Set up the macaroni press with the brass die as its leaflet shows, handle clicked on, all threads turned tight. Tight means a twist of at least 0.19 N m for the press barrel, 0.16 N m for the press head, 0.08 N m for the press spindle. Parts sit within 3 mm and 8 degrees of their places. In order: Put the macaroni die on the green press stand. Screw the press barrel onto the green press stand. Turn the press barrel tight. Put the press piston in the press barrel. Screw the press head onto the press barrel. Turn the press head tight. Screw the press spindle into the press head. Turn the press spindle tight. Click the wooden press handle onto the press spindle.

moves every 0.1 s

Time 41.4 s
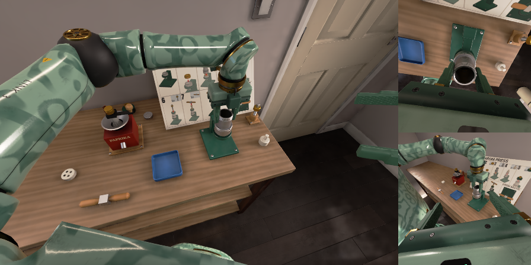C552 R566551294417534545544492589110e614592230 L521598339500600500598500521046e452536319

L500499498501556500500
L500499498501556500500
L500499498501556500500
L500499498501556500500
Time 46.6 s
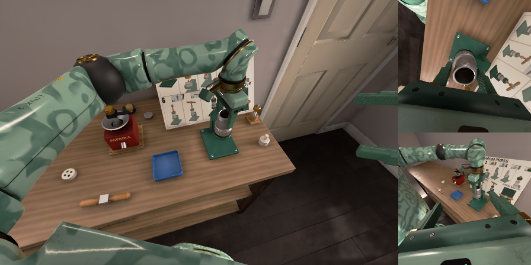C552 R567551294417534545544491589110e614592230 L521599338500600500461500592057e452546319

hold
L500499500500501500475
hold
L500500499500500500500
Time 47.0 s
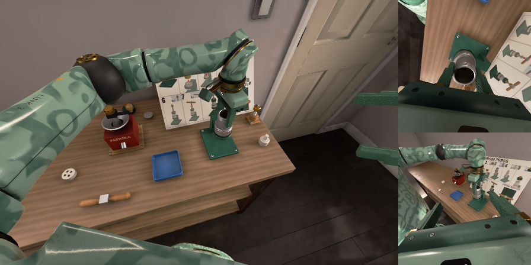C552 R567551294417534545544491589110e614592230 L521599339500600500461500592046e452546319

hold
L500500499500501500500
L500500499500516500500
L500500499500537500500
L500500499500549500500
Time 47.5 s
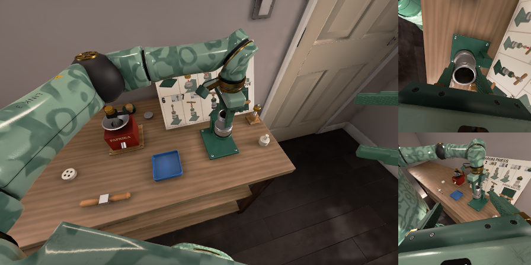C552 R567551294417534545544491589110e614592230 L521599339500600500478500597046e452545319

L500500499500552501500
L500500499501552501500
L500500498501552501500e501493500
L500500498501551501500
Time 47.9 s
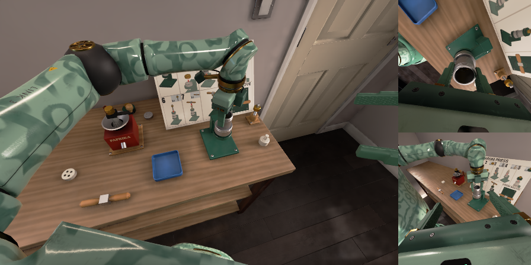C552 R566551294417534545544492589110e614592230 L521599339500600499561500580046e451541319

L500500498501552501500
L500500498501552500500
L500500498501552500500
L500500498501552500500
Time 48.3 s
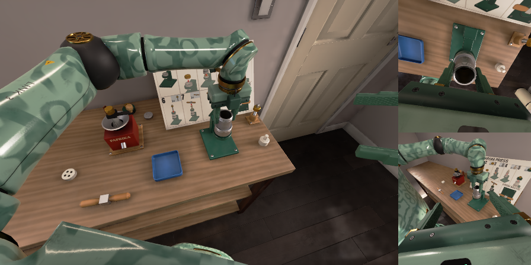C552 R567551294417534545544492589110e614592230 L521599339500600499597500523046e452537319

L500500498501552500500
L500500498501552500500
L500499498501552500500
L499499498501552500500
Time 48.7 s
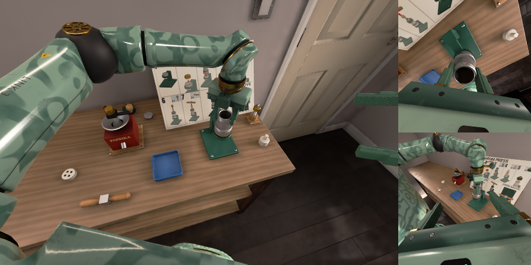C552 R567551294417534545544492589110e614592230 L522599339500600499580500440046e453533319

L499499498501552500500
L499499499501552500500
L499499499501552500500
L499499499501552500500
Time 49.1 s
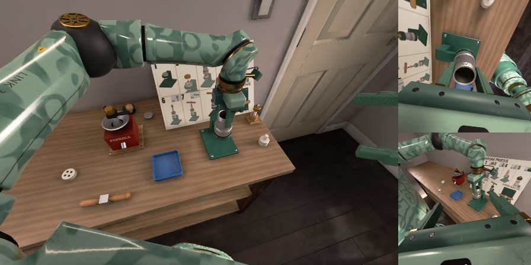C552 R566551294417534545544492589110e614592230 L522599339500600499514499401046e453530319

L499499499501552500500
L499499499501552500500
L499499500501552500500
L499499500501548500500
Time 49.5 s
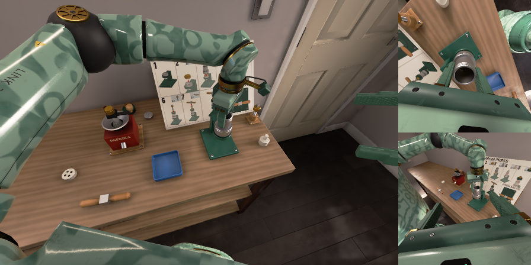C552 R567551294417534545544491589110e614592230 L522600339500600499439499420046e454528318

L499499500501541500500
L499499500501535500500
L499499500501530499500
L499499501501526499500
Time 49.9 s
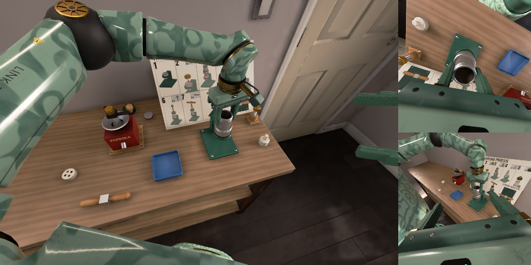C552 R567551294417534545544491589110e614592230 L522600339500600499409499459046e454527318

L499499501501522499500
L500499501501517499500
L500499501501513499500
L500499500501511499500
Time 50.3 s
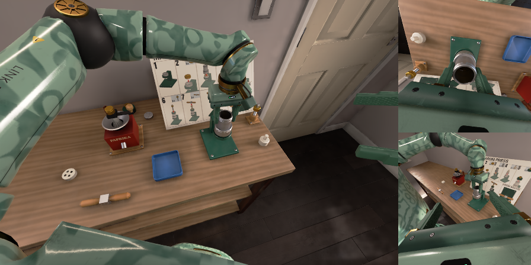C552 R567551294417534545544491589110e614592230 L522600339500600499401499487046e455526318

L500499500501510500500
L500499500501507500500
hold
hold
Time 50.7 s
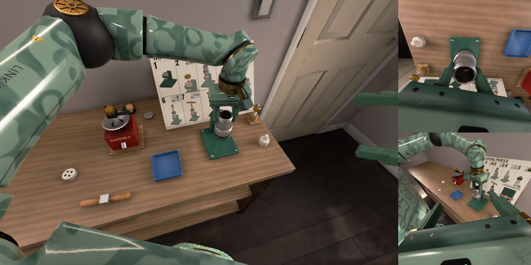C552 R567551294417534545544491589110e614592230 L522600339499600500400499494046e455526318

L500499499500502499510
hold
hold
L499500500500501500500
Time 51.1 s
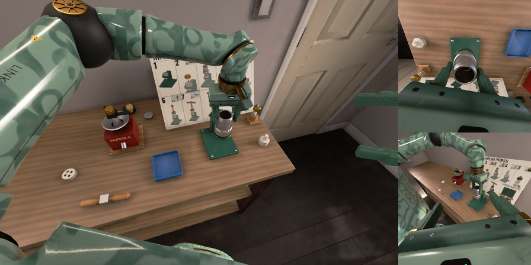C552 R567551294417534545544491589110e614592230 L522599339500600500400500496056e454526318

hold
hold
hold
R497502508494503498460 L500485499
R494506518488507495460 L499472499e494487498
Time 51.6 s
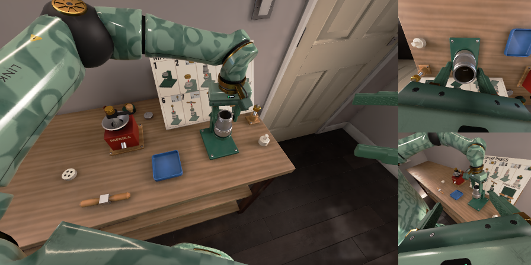C552 R566551295418536545546494589105e615591231 L521597339500600500400500496056e454524318

R492511527482511493460 L492467500501495499500
R492517533478514491462 L483471501502489499489
R492523536477517490500 L468477504503479497500
R494529536478520489500e503481530 L453484506504469496500
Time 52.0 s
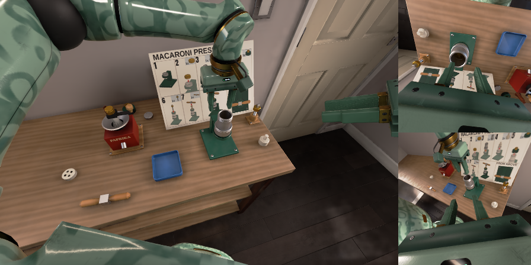C552 R562559309432559544562513577036e620580242 L514585340502600503402503479045e444518317

R496537534480521489500e496487528 L444489509505463494500
R498543533482522489500 L441491512505460493500
R501549531484523489500 L441493515504459492500
R503552529486523490500e493495517 L442495518503459491500
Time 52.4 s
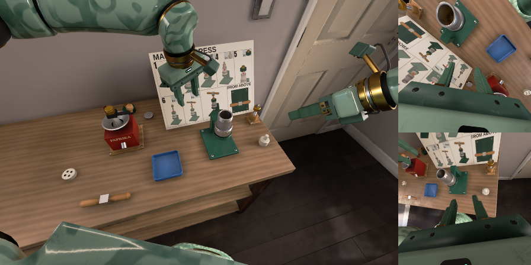C552 R561577323457580542585520549036e618576253 L490581345508599514431515429045e417517313

R504554528488524490500e497489516 L443499521503459489500
R506553527490524489500e497485518 L444502525503460488500
R507550525492524489500e494486521 L446504529502461488500
R508547523494523489500e490488522 L448508531502461487500
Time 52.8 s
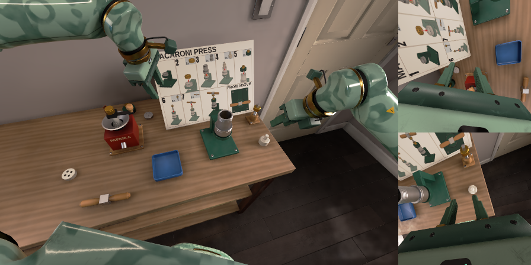C552 R563597334480590538597514519036e616571261 L468581354513597523479525405045e397523305

R508539519496520490500e488490520 L450514532501463486500
R507529515497516492500e489491517 L452518533501465486500
R505520509499512495500e492494513 L454524532501467486500
R503512505500507497500e495497508 L457529531501469486500
